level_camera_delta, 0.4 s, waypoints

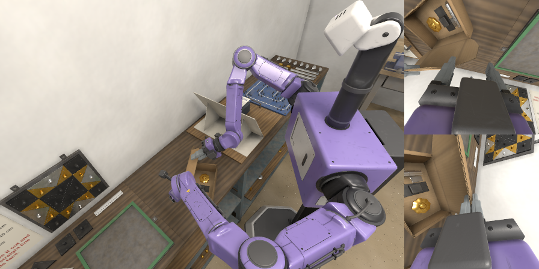R -105 771 593, -87 49 -10, -50 -86 8, 7. L -163 786 429, -24 89 38, -69 11 -71, 73. Base. Camera 976, -6 72 69, 100 9 0

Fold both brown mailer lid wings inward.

R514520496512500571498 L499501501501499499500 B500500500
